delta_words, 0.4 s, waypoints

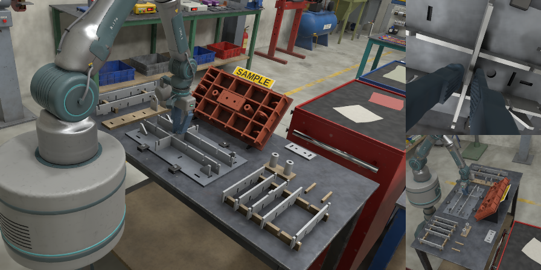R -23 636 1163, 0 100 0, -73 0 68, 15. Base. Camera 692, 6 49 87, 99 -12 0

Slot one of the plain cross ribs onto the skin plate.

R right 24 up 83 near 23 tipaway 0 close 1 B500500500
